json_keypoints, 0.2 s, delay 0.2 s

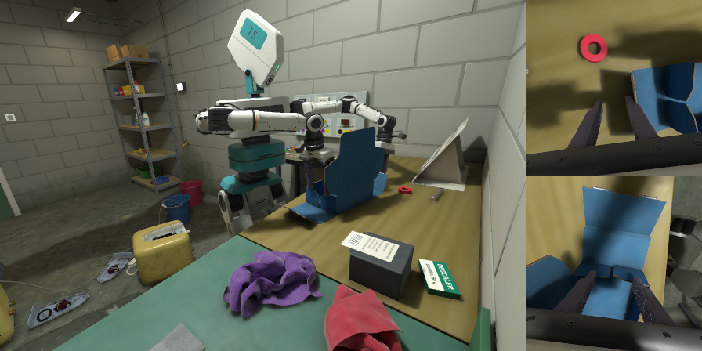R 463 30 86, -2 14 -99, -100 -9 1, 71. L 457 406 37, 13 -25 -96, 7 -96 26, 45. Base. Camera 1090 -554 437, -83 46 -32, 50 86 -6
{"right": {"points": [465.4, 12.5, 204.2, 508.2, 33.7, 85.2, 418.1, 25.8, 85.8]}, "left": {"points": [441.7, 436.7, 152.5, 459.5, 375.4, 46.0, 454.8, 437.5, 29.0]}, "base": [0.0, 0.0, 0.000]}

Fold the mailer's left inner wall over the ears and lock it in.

{"right": {"points": [467.6, 12.3, 188.5, 512.3, 31.8, 70.0, 422.9, 24.3, 69.1]}, "left": {"points": [452.1, 423.4, 162.7, 465.1, 336.7, 74.6, 461.1, 392.9, 42.5]}}
